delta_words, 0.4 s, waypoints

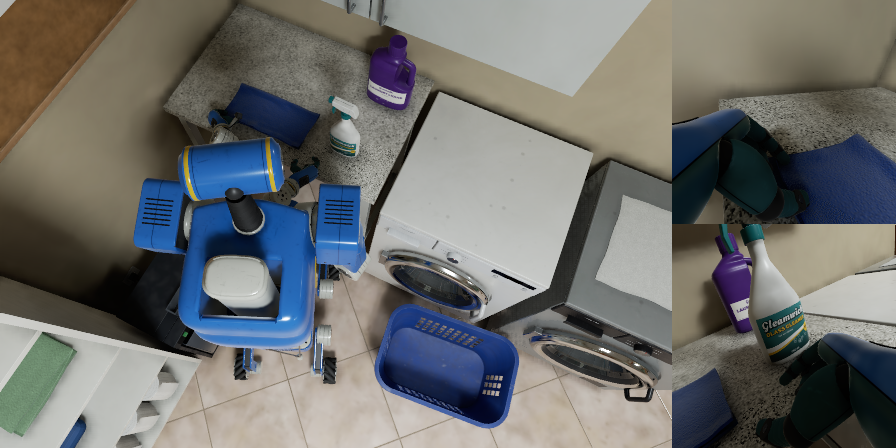R -96 1383 740, -12 54 83, 99 -1 15, 29, tips 15 16 124, 15 78 125, 6 44 74. L -370 1402 932, 34 70 63, 88 0 -48, 22, tips 15 -21 124, 15 -72 125, 6 -44 74. Base. Camera 2282, 1 94 35, 100 -1 0

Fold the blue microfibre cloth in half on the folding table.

R right 0 close 1t500500500i500500500m500500500 L down 2 open 1t500501500i500500500m500500499 B500500500
